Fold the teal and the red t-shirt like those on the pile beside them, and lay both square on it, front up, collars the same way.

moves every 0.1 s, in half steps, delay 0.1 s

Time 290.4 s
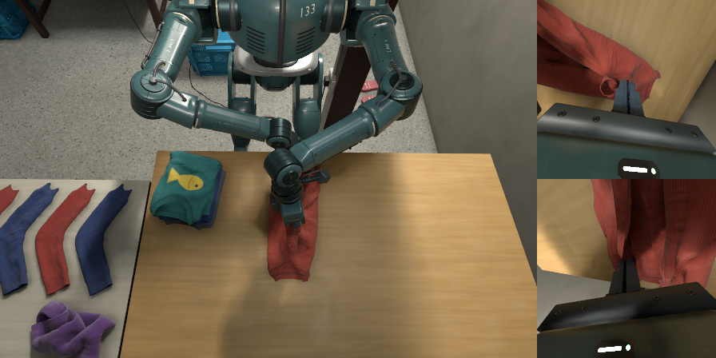C564 R535709358546589501411546503003e439635365 L521691311521595477511475404002e573632364

L500502500499478504500
L501500498499476504500
L498500499501476506500
L498502499500474507500
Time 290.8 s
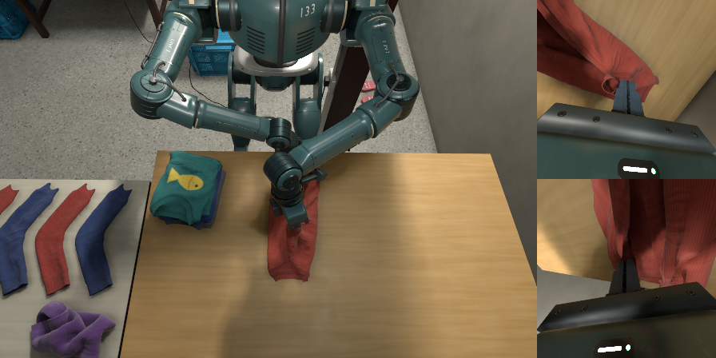C564 R535709358546589501411546503003e439635365 L521691311521596481528475407002e571633364

L498502499500474507500
L499502497501472506500
L499502497501470506500
L499502497500470507500
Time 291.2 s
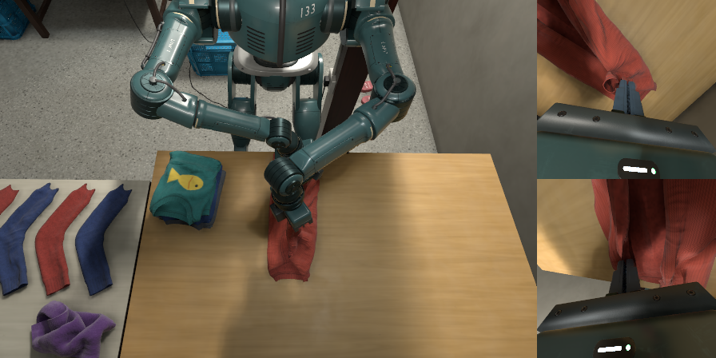C564 R535709358546589501411546503003e439635365 L521691310520597486547478415002e570634364

L499502497500470507500
L498502496500468507500
L497502498500468507500
L497502498501470506500
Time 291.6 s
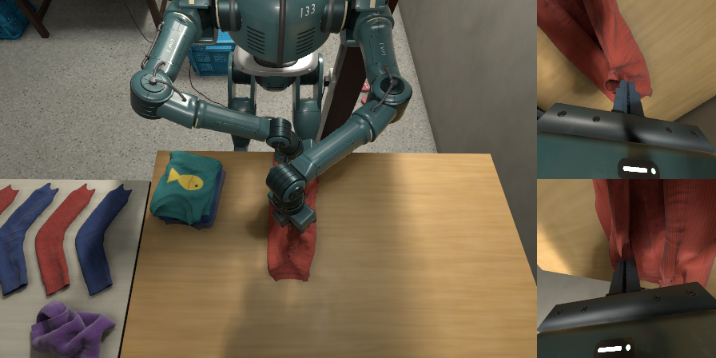C564 R535709358546589501411546503003e439634365 L521692310517598491569482430002e568635364

L496504495501480503500
L493508493
L488514492
L483518493499504497500
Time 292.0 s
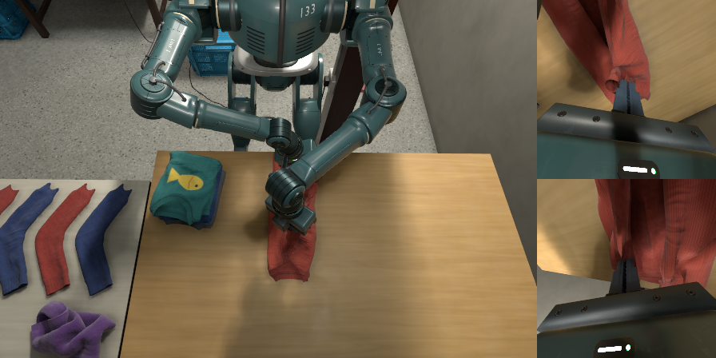C564 R535709358546589501411546503003e439634365 L519693309516598493575483436002e565636364

L481522492501506496500
L481522492501506496500
L485522490499506497500
L490520490499508497500
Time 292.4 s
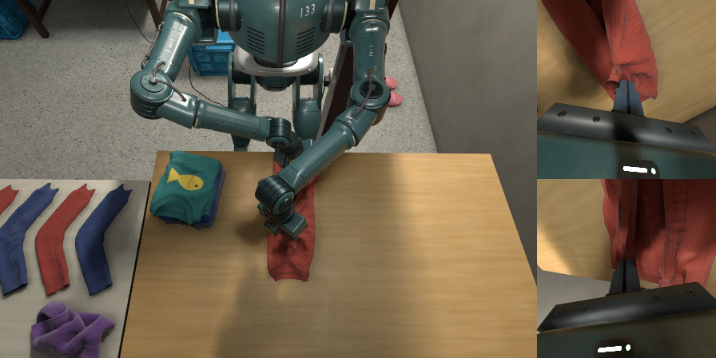C564 R535709358546589501411546503003e439634365 L516697307519598493572481433002e558638365

L493516488499514494500
L495514489498522492500
L498512489500526490500
L498512489500524490500
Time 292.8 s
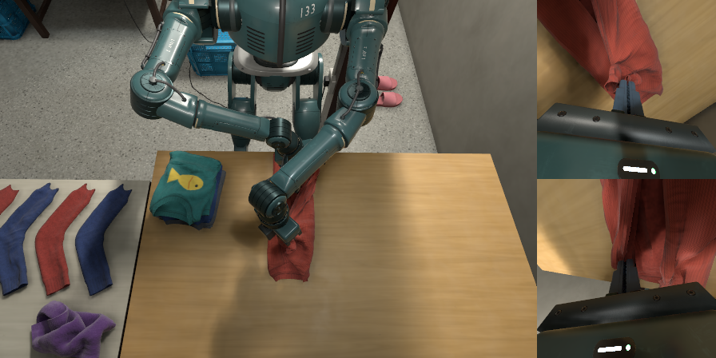C564 R535709358546589500411546503003e439634365 L514701304523597489560477423002e551641366

L498510489498522492500
L498510489497522493500
L501508488497522493500
L500508490498520492500
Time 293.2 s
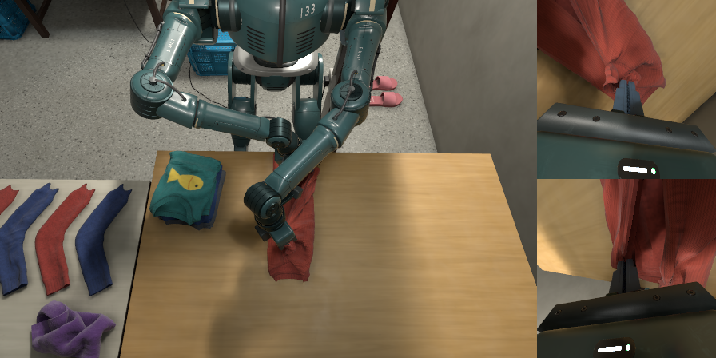C564 R535709358546589500411546503003e439634365 L514703302526595485547473416002e549642366

L500508490500518493500
L500506490499514494500
L500504493499508497500
hold
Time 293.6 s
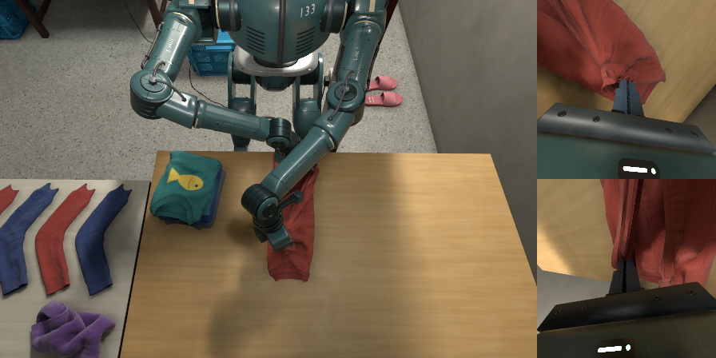C564 R535709358546589500411546503003e439634365 L514705300529594481535471411002e547643367

hold
hold
R502498501 L503494502499506502500
L505488503499512502500
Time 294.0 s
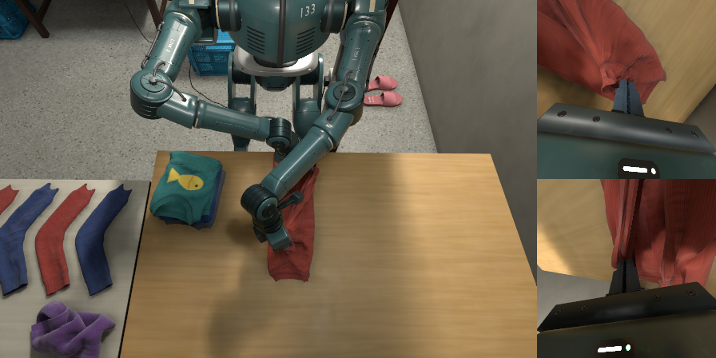C564 R534709358546589500411546503003e439634365 L514705301529594481534471411002e546643367

R502496501501500503500 L507484504501514503500
R500494500 L508484506502514504500
R500494500501500503500 L510484507502516504500
R502496501499500504500 L511484505501516503500
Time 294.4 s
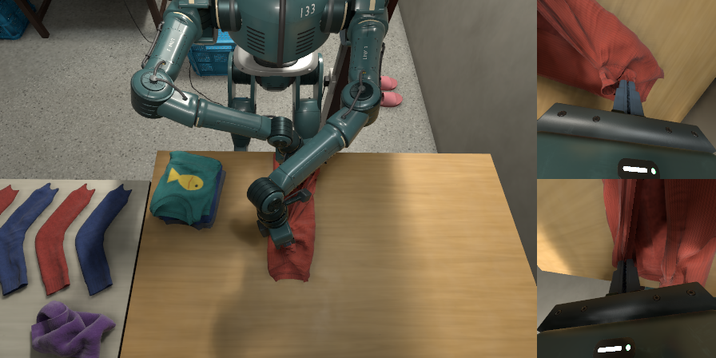C564 R535708358545589501411545503003e440634365 L516702302525594479525472407002e555640365

R503496499 L511482505501518503500
R504494498501500503500 L513482506501518503500
R504494501501500503500 L515484506502518504500
R504494501499500504500 L517486504502520504500
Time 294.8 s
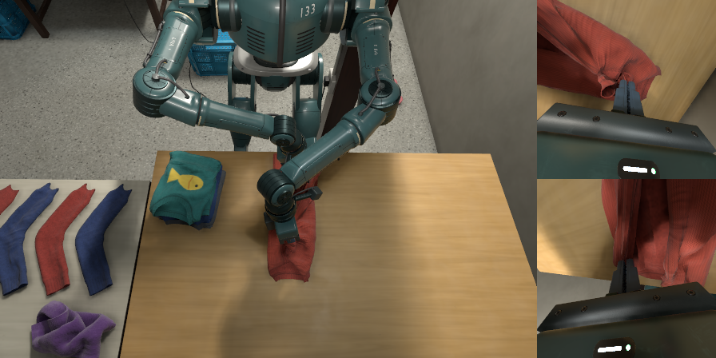C564 R535707358543590501410543503003e441633365 L518698303520595476513473405002e563637364

R506496499499502504500 L519486503502520504500
R506496499499502504500 L519486503502522504500
R506496499499500504500 L521488502502522504500
R506494499501500506500 L522490503503522502500
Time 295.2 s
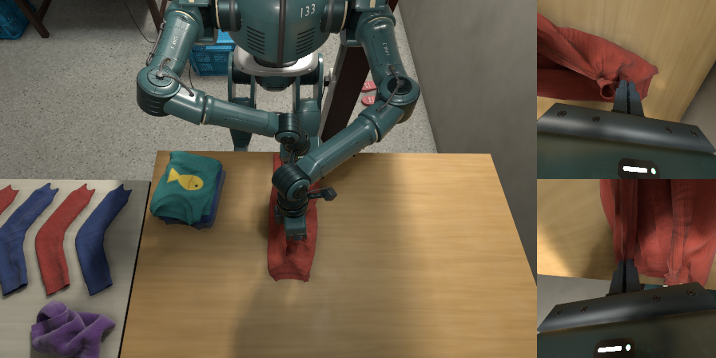C564 R537706358539592500408539504003e445631364 L523694304512596474496475403002e575634364

R506494499501500506500 L526492501506526499500
R508494498500498507500 L529492500505530496500
R510496500499498509500 L533492498505532496500
R512496501499500509500 L536492497506532494500
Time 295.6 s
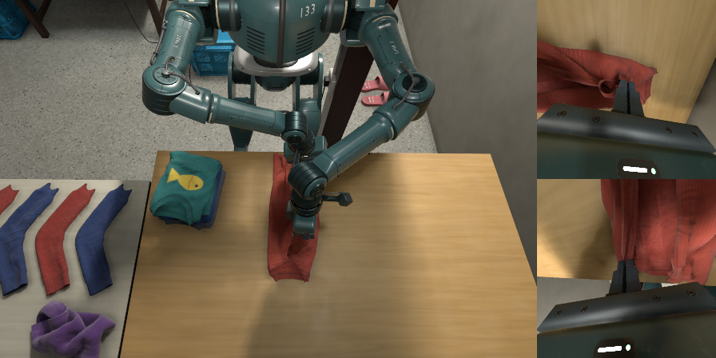C564 R538704358535594501406535503003e447630364 L528693304509596475479478405002e580634365

R513496499499500509500 L539492495506532494500
R513496499500500507500 L539494495504534493500
R513496499500498507500 L542496495504534493500
R513496499499498509500 L544496496506534494500
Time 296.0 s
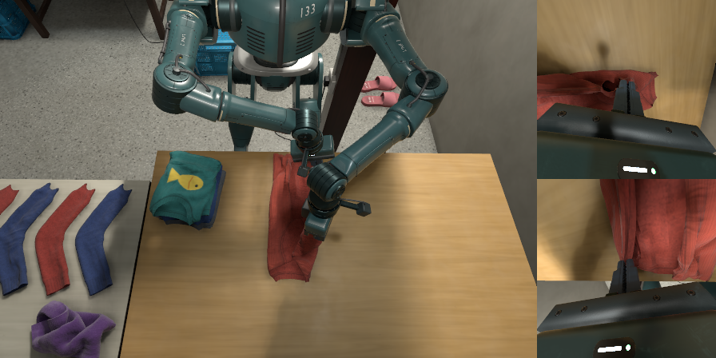C564 R541704358529596500404529503003e453628364 L536691303507597477455483413002e587633367

R516498498499500509500 L545496494506532494500
R514498500499500509500 L545496494506532494500
R514500500499498509500 L545500494504530493500
R514502500500498510500 L542502495504528493500
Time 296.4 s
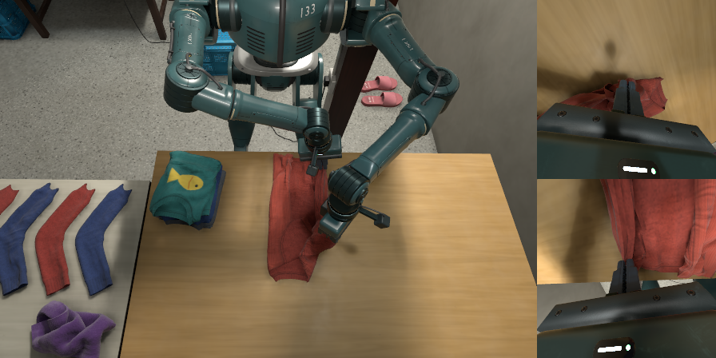C564 R544703358522598500402522502003e461627365 L547691302506598479432489427002e594632369

R516504498500500510500 L542510495504524493500
R514508497500500510500 L545520494504520493500
R513510499499498509500 L548528494502516494500
R514512500499498509500 L545532494502516494500
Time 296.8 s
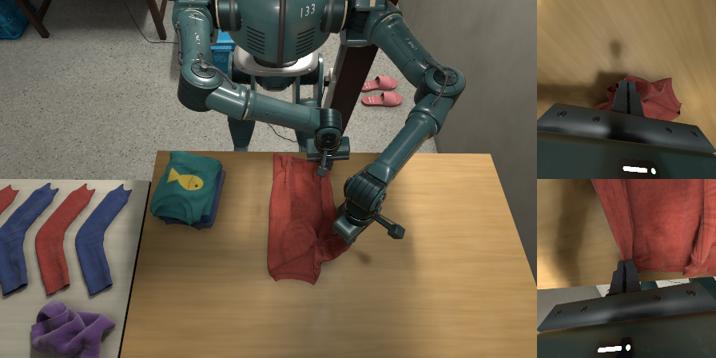C564 R547704358515599500401515502003e467628365 L556693301507598481422494438002e597633370

R514512500499500509500 L542534495503516495500
R514512500500500510500 L539534492503516495500
R512512501500498510500 L533532494502516494500
R510512500500498507500 L529526496502514494500
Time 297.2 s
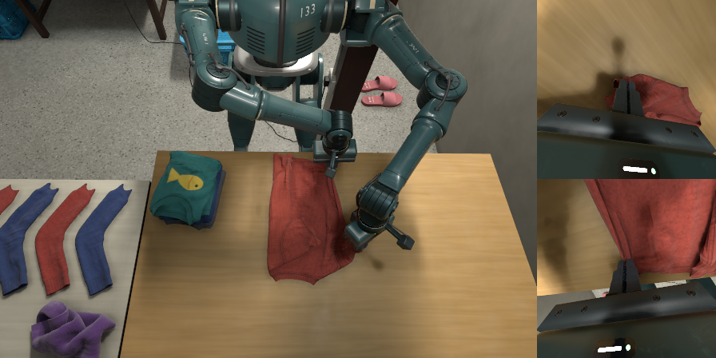C564 R550707358507600500400507500003e475630367 L565702299509598482414498448002e601638371

R507510500498500506500 L524522497
R507508500499500504500 L519522496
R507508500499500504500 L517520497
R506508499499500504500 L517518497
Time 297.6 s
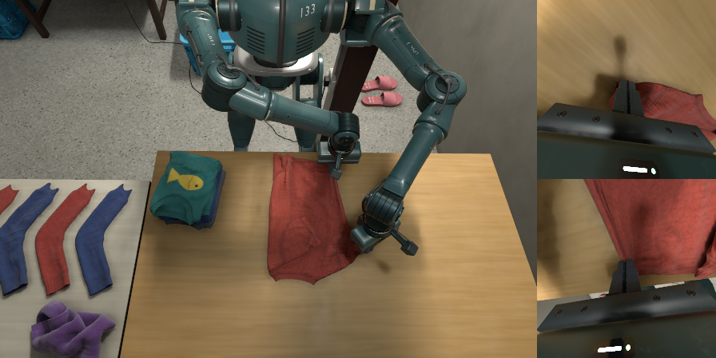C564 R552709358504600500400504500003e478631368 L569706298510598482413500451002e602639372

R503506499 L514516497500502500500
R504506501501500503500 L511516498
R503506499501500503500 L510514500
R503506499501500503500 L508512498
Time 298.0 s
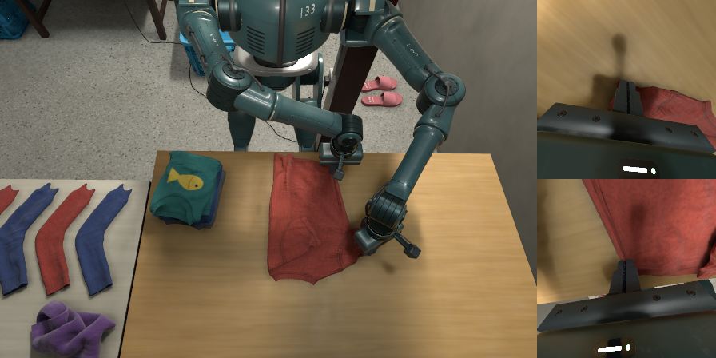C564 R553710357501600500400501500003e482632369 L572710298510598482412500452002e602642372

L506508499
hold
hold
hold
L500500500500500500510
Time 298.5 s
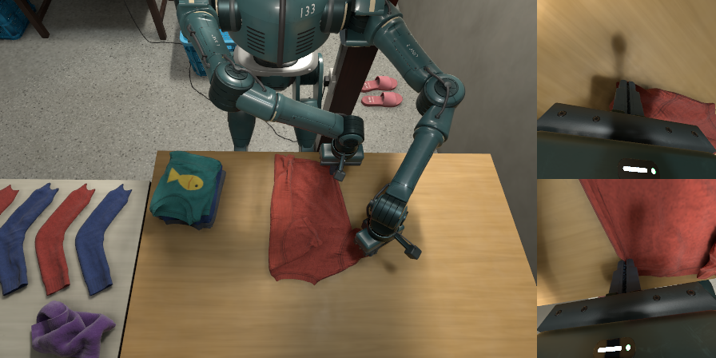C564 R553711357501600500400501500003e482633369 L573711298510598482412500452002e602642372

L500500500500500500506
L500498500
hold
hold
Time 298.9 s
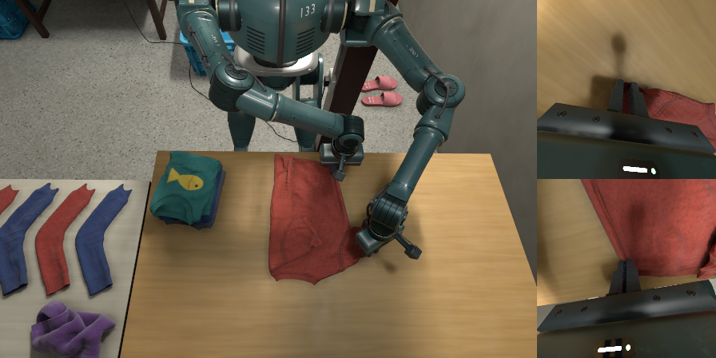C564 R553711357501600500400501500003e482633369 L573710298510598482412500452012e603642372

hold
hold
hold
L500500500500500500507
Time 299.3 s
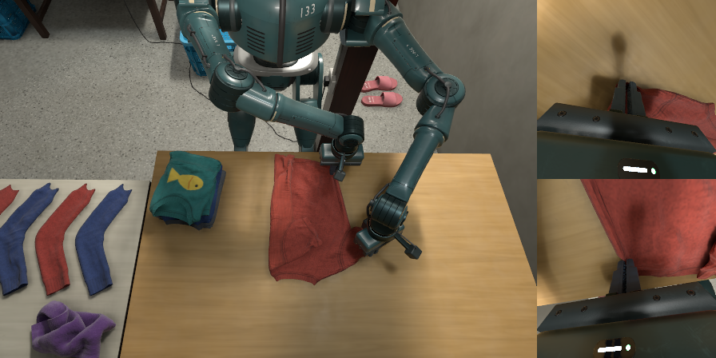C564 R553711357501600500400501500003e482633369 L573710298510598482412500452006e603642372

hold
L500496500500498500510
L500494500
L499490502502496501505
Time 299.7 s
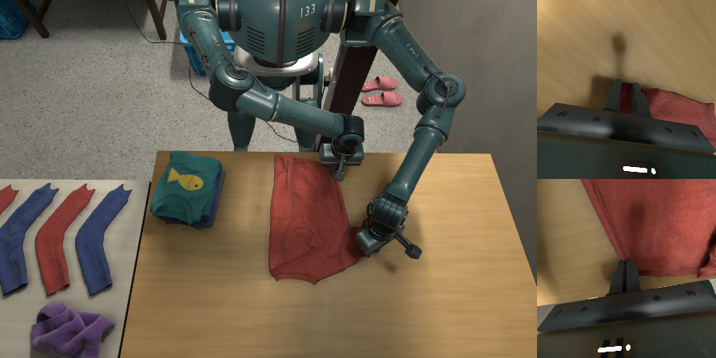C564 R553711357501600500400501500003e482633369 L573710298510598482413500451018e603642372

L501484503505492503500
L501476503505490503504
L503472502505492503500
L503472502505492503503
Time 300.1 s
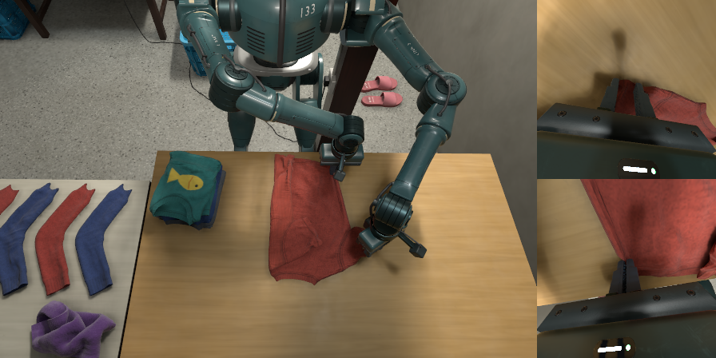C564 R553711357501600500400501500003e482633369 L573705298509599486416500446027e602640372

L503478502507488504500
L502484504507484507500
L502488504508480510500
L504490505509476511500
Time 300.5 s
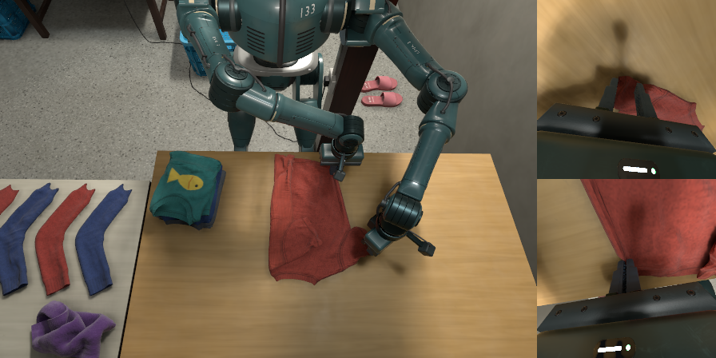C564 R553711357501600500400501500003e482633369 L574702299506599491421499439030e602639372

L504492505511476512500
L504492505510476514500
L505492503510474514500
L505494503510474514500
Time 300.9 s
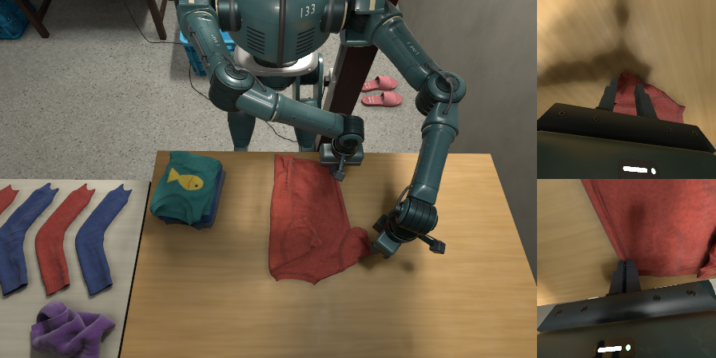C564 R553711357501600500400501500003e482633369 L575699300497600498434497425030e601639371

L505494503511476512500
L505494503511476512500
L505496503510476514500
L505498503510474514500
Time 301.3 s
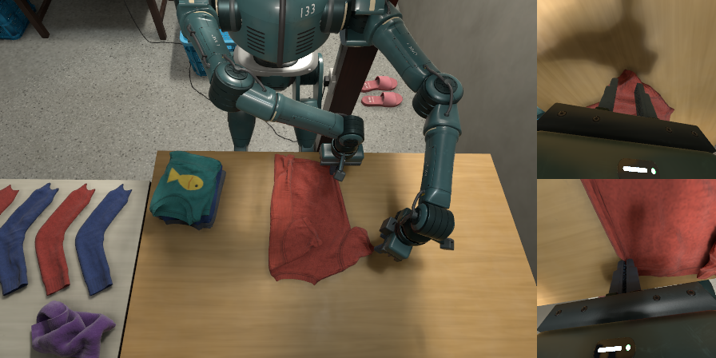C564 R553711357501600500400501500003e482633369 L576698300485599506451498413030e599640371

L505498503510474514500
L503496502510476514500
L504498501506474516500
L502500501500474517500
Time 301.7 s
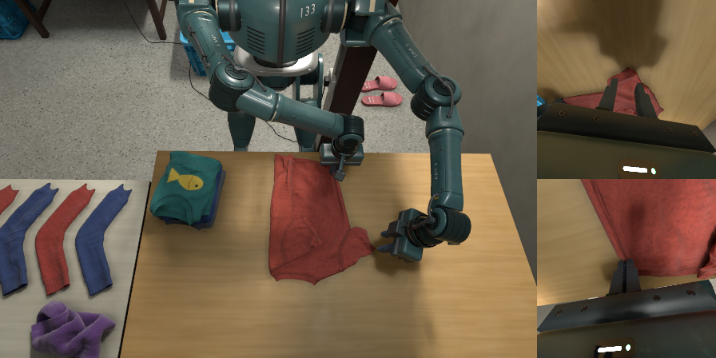C564 R553711357501600500400501500003e482633369 L577697301473596508469499405030e600642371

L503500502498472521500
L503500499497472522500
L503500499498472521500
L502502501498472521500
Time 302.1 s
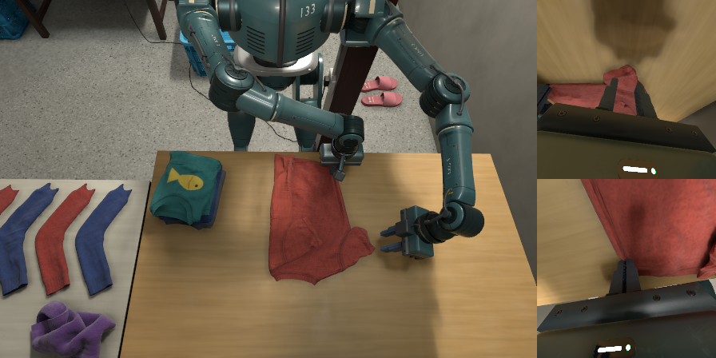C564 R553711357501600500400501500003e482633369 L577697301459591501487495401030e606644375

L502500501498472521500
L503502499498472521500
L503502499497474522500
L503504502497474522500
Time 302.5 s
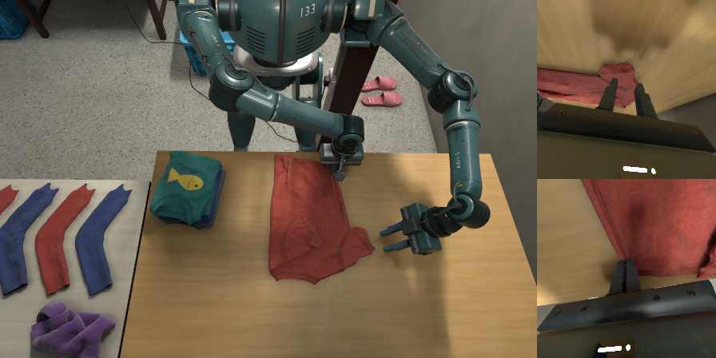C564 R553711357501600500400501500003e482633369 L578698301447584490509494401030e614647380

L503504502498472521500
L503504499498472521500
L504506501498472521500e531510533
L503506502498472521500
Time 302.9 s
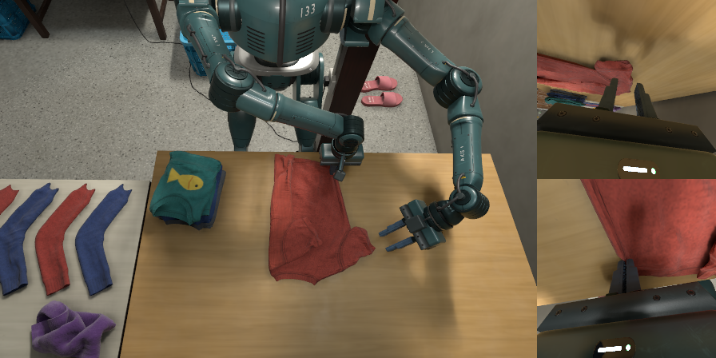C564 R553711357501600500400501500003e482633369 L578698301438575477530496405030e622651387

L503506502498474521500
L503508502497476519500
L504506501497484512500
L503502499499494504500
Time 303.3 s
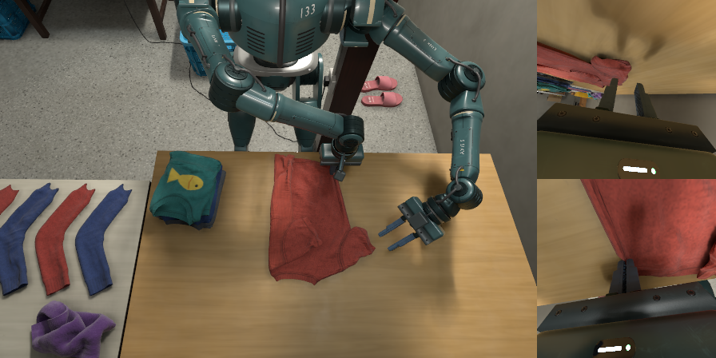C564 R553711357501600500400501500003e482633369 L579700302433565464548500412030e627653395

hold
hold
L489500505500502500503
L480502508500504500508
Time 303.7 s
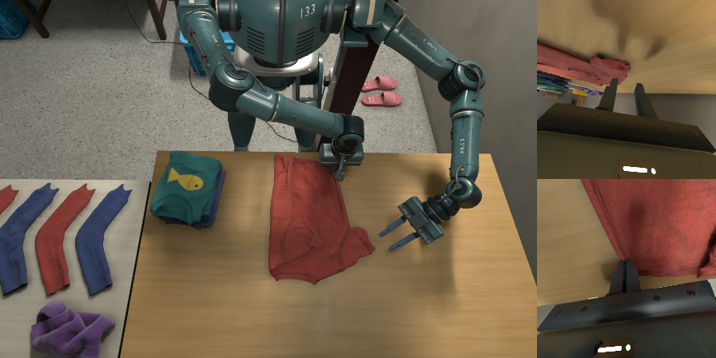C564 R553711357501600500400501500003e482633369 L579700302433564463548500412033e628654396

L474504509500506500500
L473506508500508500506
L473508508500508500500
L476510508500508500505
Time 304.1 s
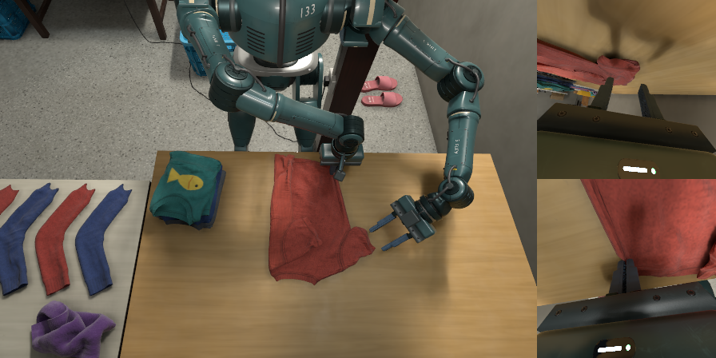C564 R553711357501600500400501500003e482633369 L573701304431564467544500410044e627655395

L479512505500508500500
L482512505500508500500
L486514503
L491518499
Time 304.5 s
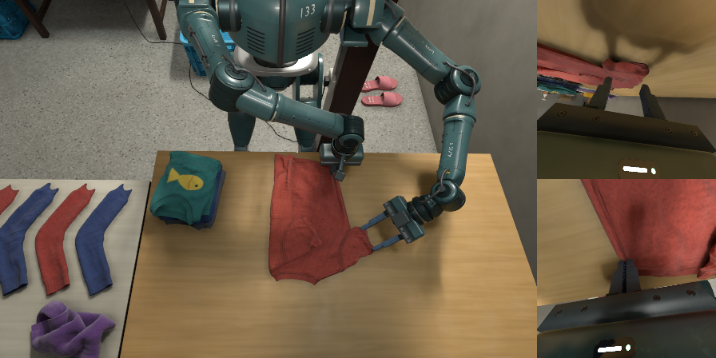C564 R553711357501600500400501500003e482633369 L569703305429564470539500408049e626656394

L497520498
L497518498
L498512499
hold
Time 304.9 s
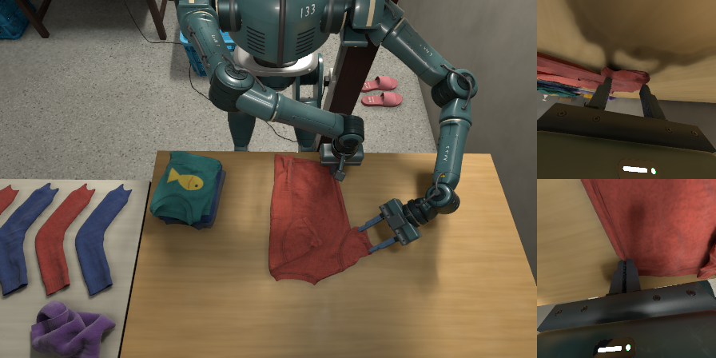C564 R553711357501600500400501500003e482633369 L568707304429564470539500408049e625658393

hold
hold
L500504500
L500510500
L500518500
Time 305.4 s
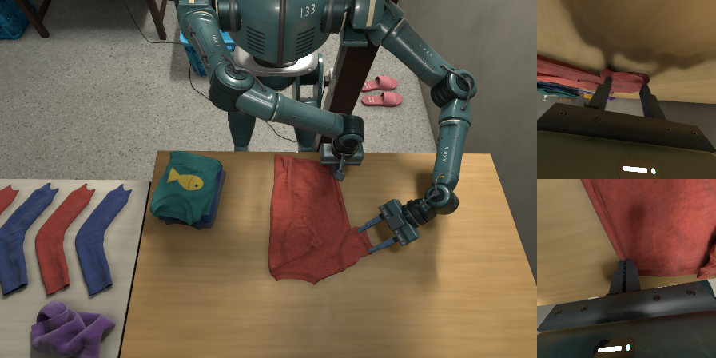C564 R553711357501600500400501500003e482633369 L568708304429564470539500408049e624658393

L500520500
L500516500
L500512500
R500502500
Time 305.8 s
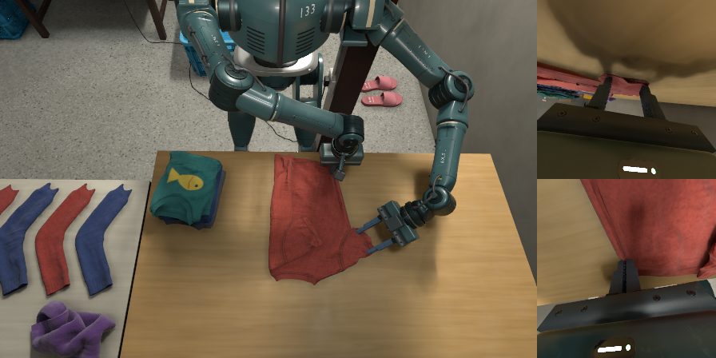C564 R553711357501600500400501500003e482633369 L568710304429564469539499408049e624660393

L502510501
L501508503502500497494
hold
hold
L501508503503502499500
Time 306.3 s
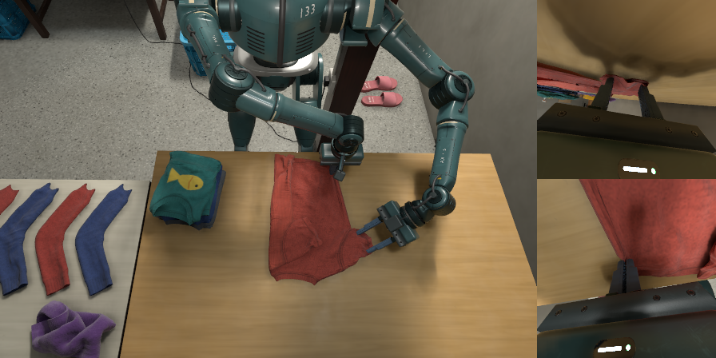C564 R553711357501600500400501500003e482633369 L568710304430564469539499408043e624659393

L501508503503502499494
hold
hold
hold
L501506503503500499494
